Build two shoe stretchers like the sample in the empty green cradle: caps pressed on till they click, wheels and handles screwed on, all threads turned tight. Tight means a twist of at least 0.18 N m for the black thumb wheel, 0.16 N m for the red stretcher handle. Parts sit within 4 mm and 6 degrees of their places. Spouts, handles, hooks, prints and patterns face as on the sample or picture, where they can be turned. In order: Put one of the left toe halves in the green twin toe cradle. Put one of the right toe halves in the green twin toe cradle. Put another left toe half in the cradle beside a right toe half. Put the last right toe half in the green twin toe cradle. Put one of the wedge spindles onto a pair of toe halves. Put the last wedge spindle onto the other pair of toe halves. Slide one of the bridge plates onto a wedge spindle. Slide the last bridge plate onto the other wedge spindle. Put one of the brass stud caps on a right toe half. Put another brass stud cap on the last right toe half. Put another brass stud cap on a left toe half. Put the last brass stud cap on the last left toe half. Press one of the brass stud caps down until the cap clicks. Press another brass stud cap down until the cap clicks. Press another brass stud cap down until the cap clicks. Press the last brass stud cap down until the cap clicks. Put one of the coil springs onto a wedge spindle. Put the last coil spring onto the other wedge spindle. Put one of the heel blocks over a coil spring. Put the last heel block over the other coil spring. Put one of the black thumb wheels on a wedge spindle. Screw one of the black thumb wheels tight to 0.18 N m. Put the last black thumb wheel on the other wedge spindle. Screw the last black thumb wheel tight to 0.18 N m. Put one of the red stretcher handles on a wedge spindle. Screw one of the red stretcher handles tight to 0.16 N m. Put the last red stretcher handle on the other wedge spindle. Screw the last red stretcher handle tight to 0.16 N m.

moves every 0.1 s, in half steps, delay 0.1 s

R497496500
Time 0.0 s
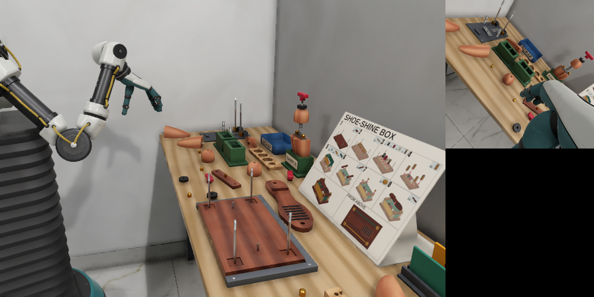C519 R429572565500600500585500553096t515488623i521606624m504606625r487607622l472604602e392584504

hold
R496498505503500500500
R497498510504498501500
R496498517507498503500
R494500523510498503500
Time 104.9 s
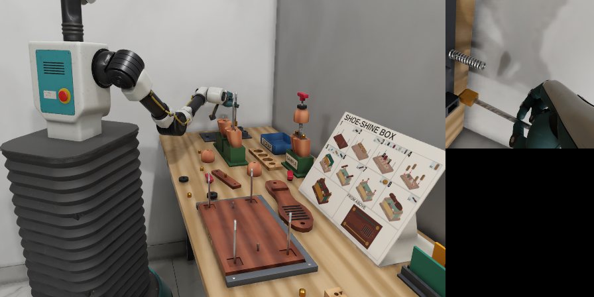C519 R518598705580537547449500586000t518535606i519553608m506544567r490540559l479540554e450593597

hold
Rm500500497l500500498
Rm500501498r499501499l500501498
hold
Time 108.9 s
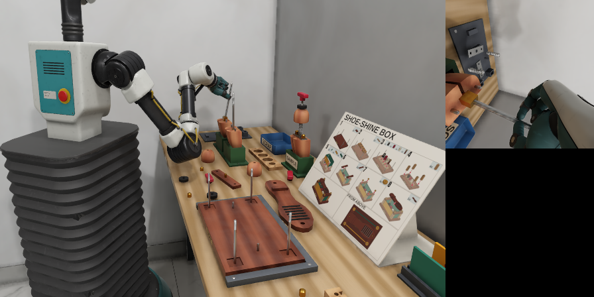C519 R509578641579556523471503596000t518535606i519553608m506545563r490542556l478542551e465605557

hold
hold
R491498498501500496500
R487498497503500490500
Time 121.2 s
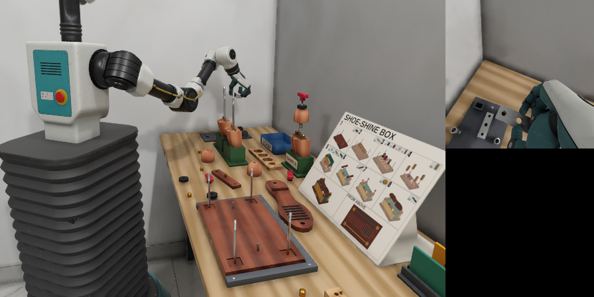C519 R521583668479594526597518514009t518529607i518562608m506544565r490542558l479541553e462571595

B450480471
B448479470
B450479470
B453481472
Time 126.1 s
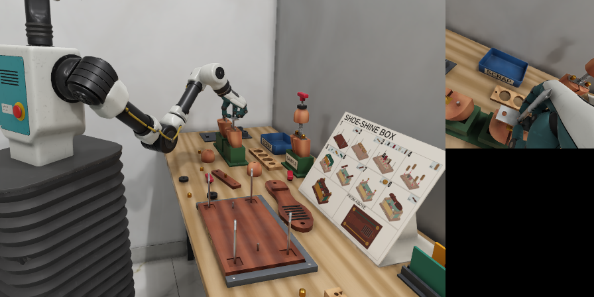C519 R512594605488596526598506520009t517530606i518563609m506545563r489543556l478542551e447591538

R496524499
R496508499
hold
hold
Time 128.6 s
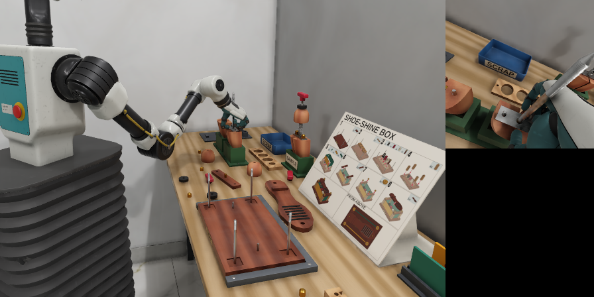C519 R512602605489596526598506520020t517523606i517571607m506544572r490541564l478539556e446594536

R500456484r500500502l501500502
R507446472498498499500t500502499i500498499l501500502
R515444458498494496500t501504499i501496499m500500498r500500498l501500500
R531444458495482491500t500501500i500499500m500500501r501500500l500500501
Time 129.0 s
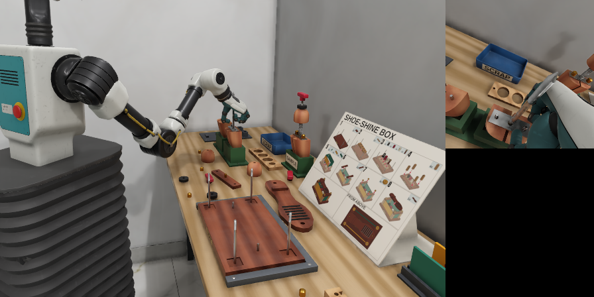C519 R513593601489596525598505521018t517524606i517570607m506544574r490541566l479539558e450592536

R552440470491466483500m500500501r500500501l500500501
R566434478490456477500
R567434480489454476500
R558440482489460478500
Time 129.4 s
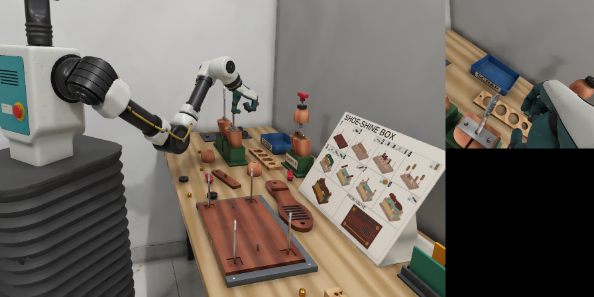C519 R526580594497598517589495545017t517524606i517570607m506544574r490540566l478539559e464585532

R548446485492466481500
R536460488496474486500
R522472492498484490500
R511484496499492494500
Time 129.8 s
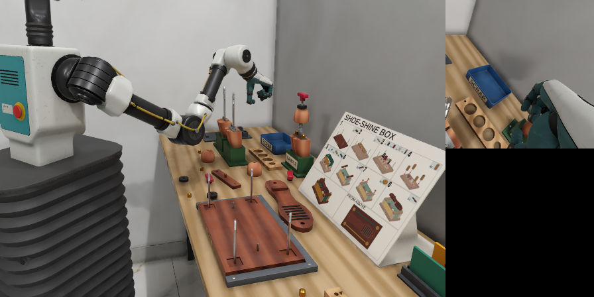C519 R535572591505599512576489564017t517524606i517570607m506544574r490540566l478539559e471580530

hold
hold
hold
B501501500
B506504500
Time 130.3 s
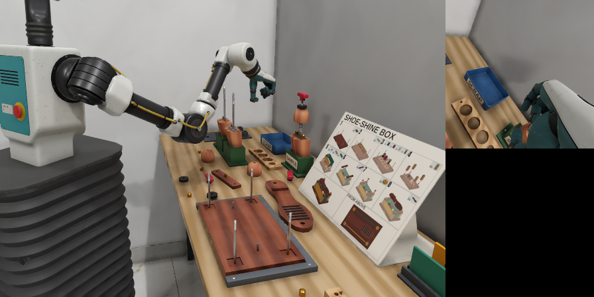C519 R537570590507599512574487566017t517524606i517570607m506544574r490540566l478539559e473579529

B513509500
B520515500
B525520499
B531524499
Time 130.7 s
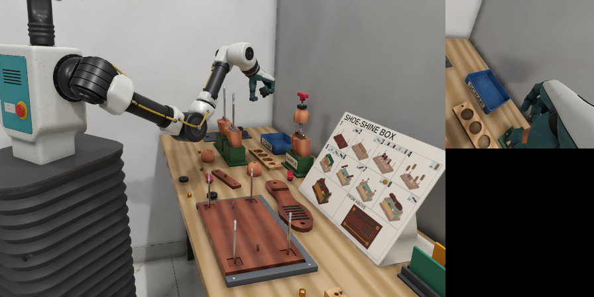C519 R537570598507599512574487566017t517524606i517570607m506544574r490540566l478539559e471579539

B536527500
B540530500
B542532499
B544534499
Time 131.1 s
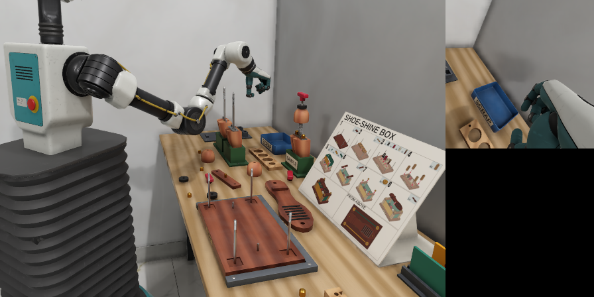C519 R535570618507599512574487566017t517524606i517570607m506544574r490540566l478539559e470579560

B546535499
B546535499
B545534499
B544534500
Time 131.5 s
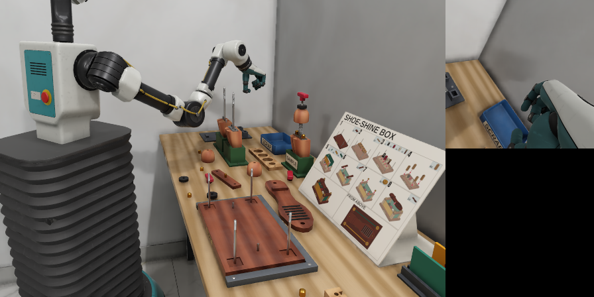C519 R533570643507599512574487566017t517524606i517570607m506544574r490540566l478539559e467579584

B542532500
B538529499
B533525499
B528521500
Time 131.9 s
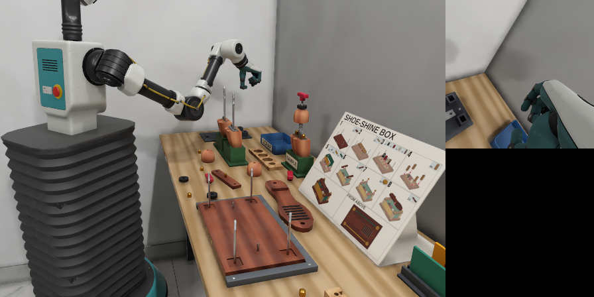C519 R531570665507599511574487566017t517524606i517570607m506544574r490540566l478539559e466579605

B523517500
B517512500
B510507500
hold
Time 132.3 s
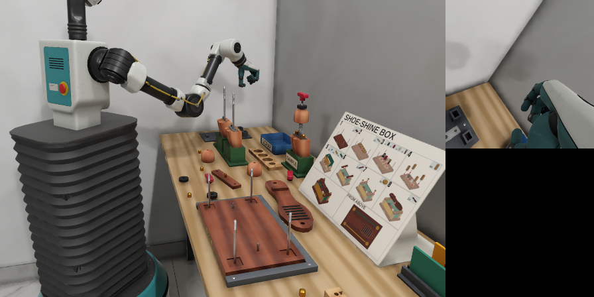C519 R530570676507599511574487566017t517524606i517570607m506544574r490540566l478539559e465579615

hold
hold
hold
hold
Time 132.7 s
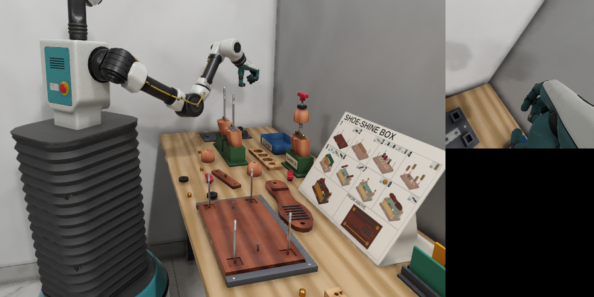C519 R530570675507599512574487566017t517524606i517570607m506544574r490540566l478539559e465579615

hold
hold
hold
hold
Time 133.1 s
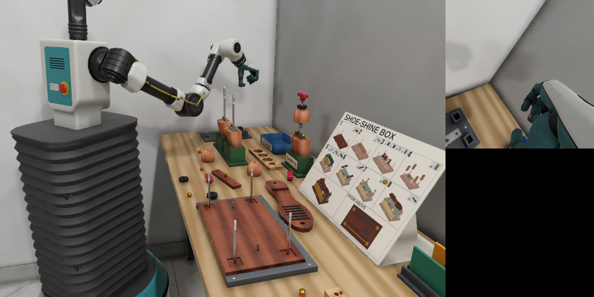C519 R530570676507599512574487566017t517524606i517570607m506544574r490540566l478539559e465579615

hold
hold
R495504503498494499500
R492514507498488499500
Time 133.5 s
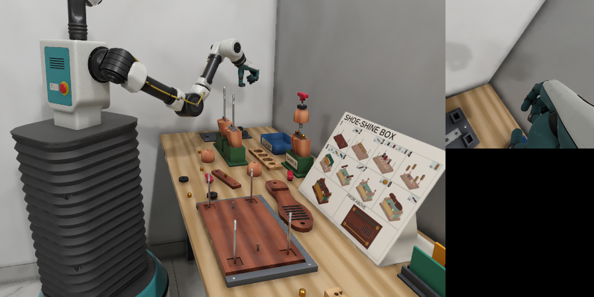C519 R530571676507599511573487567017t517524606i517570607m506544574r490540566l478539559e465579615

R487530510498478496500
R483546515495468493500
R479564519492456491500
R477578525490448490500
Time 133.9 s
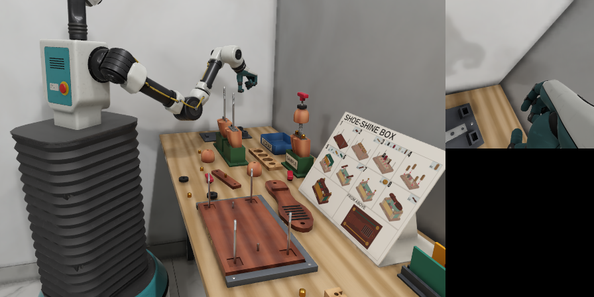C519 R527581680509599509555487582017t517524606i517570607m506544574r490540566l478539559e464583612

R476586527490446490500
R474588526489444488500
R476590524489444488500
R476588524490444487500
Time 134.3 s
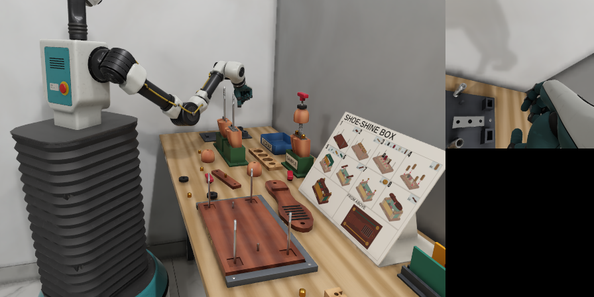C519 R523598684513599505522492597017t517524606i517570607m506544574r490540566l478539559e462587610

R475590521492444488500
R477584520492446491500
R479572517493452492500
R482554513495460493500
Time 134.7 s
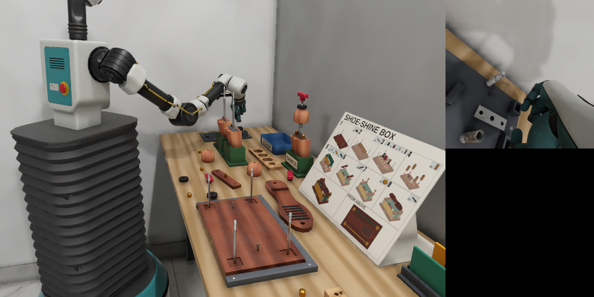C519 R518620690519598505477499597017t517524606i517570607m506544574r490540566l478539559e459587613

R488536508497472495500
R492518504497484498500
R494508501498492499500
hold
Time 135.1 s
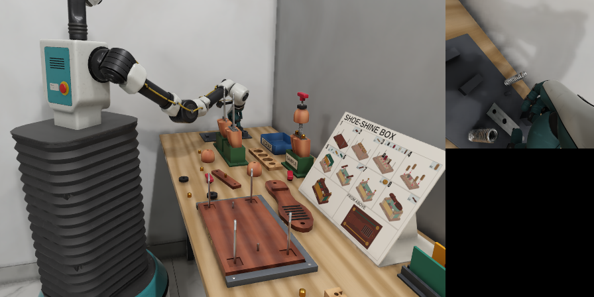C519 R517626691520598506463502593017t517524606i517570607m506544574r490540566l478539559e460585615

hold
hold
R496504499
R496514499
R497526498
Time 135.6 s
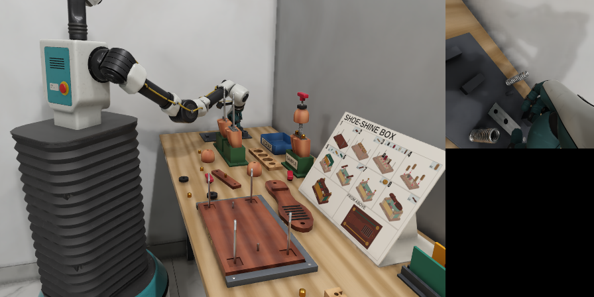C519 R517628691520598506463502593017t517524606i517570607m506544574r490540566l478539559e459585615

R497532498502502501500
R497528498
R496518499
R497506500
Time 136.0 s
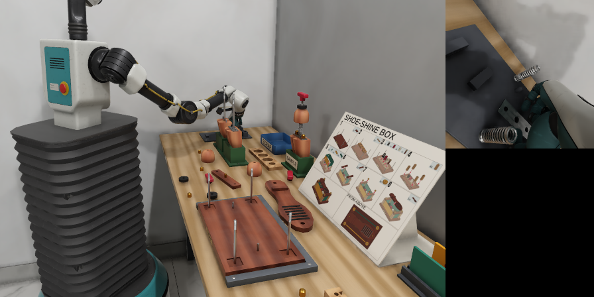C519 R517634691520598506464501593017t517524606i517570607m506544574r490540566l478539559e459586614

R497500500
Ri500501501
Rt501505500i500496501
hold
R497498498i501496500
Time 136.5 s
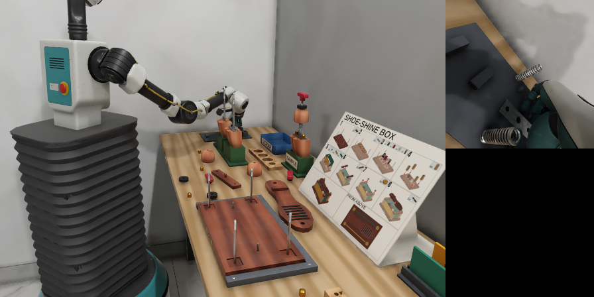C519 R517634691520598507464501593014t517527606i517568607m506544574r490540566l478539559e459586615

Ri500495500
Rt500501500i500495500
Rt500499500i500500501
Rt500500499i500499499m500500499r500500499
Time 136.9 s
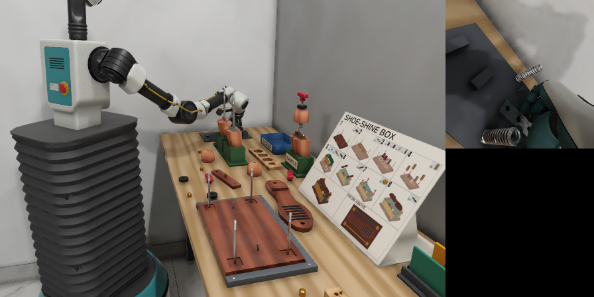C519 R517634691520598507464501593010t517528607i518564608m506544574r490540566l478539559e459586614

Rt500503498i500498498m500500497r500500497l501501498
R498496499t500502499
R498488499t501504499i501496499m500500497r500500497l501500497
R497476500i501495499m500500497r500500497l500500498
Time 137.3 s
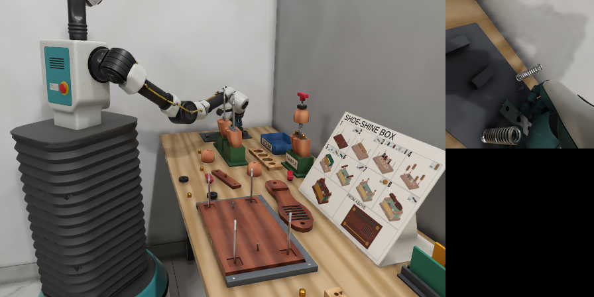C519 R517634691520598506464501593010t517529606i518564607m506544571r490541563l479540557e459586614

R497460500t500505498i501494498m500500497l500500498
R498448499t500504498i501495498m500500497r500500497l500501498
R498442499t499502499i500497499m500500497l501501498
R496444499t500502499i500498500m500501498r500501498l500501498
